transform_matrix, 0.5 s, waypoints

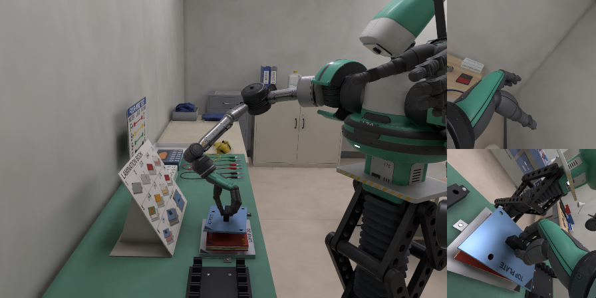R 365 -302 97, 9 26 -96, -88 48 5, 12, tips 15 33 124, 21 61 125, 4 61 125, -13 60 121, -28 58 110. L 507 375 585, 93 -21 -29, -25 -97 -8, 96, tips 15 12 123, 21 -106 124, 4 -106 125, -13 -107 122, -28 -104 102. Base. Camera 912 710 623, -45 -85 -26, -89 46 2
right matrix: -0.474 -0.876 0.088 0.365 -0.839 0.479 0.257 -0.302 -0.267 0.048 -0.962 0.097; gripper: 0.012; thumb: 0.015 0.033 0.124; index: 0.021 0.061 0.125; middle: 0.004 0.061 0.125; ring: -0.013 0.060 0.121; little: -0.028 0.058 0.110
left matrix: 0.261 -0.246 0.933 0.507 -0.150 -0.966 -0.213 0.375 0.954 -0.085 -0.289 0.585; gripper: 0.096; thumb: 0.015 0.012 0.123; index: 0.021 -0.106 0.124; middle: 0.004 -0.106 0.125; ring: -0.013 -0.107 0.122; little: -0.028 -0.104 0.102
base: 0.000 0.000 0.000

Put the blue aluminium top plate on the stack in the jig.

right matrix: -0.389 -0.919 0.062 0.370 -0.884 0.391 0.257 -0.293 -0.260 0.045 -0.965 0.095; gripper: 0.000; thumb: 0.013 0.059 0.113; index: 0.020 0.045 0.120; middle: 0.004 0.054 0.122; ring: -0.013 0.056 0.120
left matrix: 0.260 -0.246 0.934 0.506 -0.150 -0.965 -0.213 0.376 0.954 -0.085 -0.288 0.585
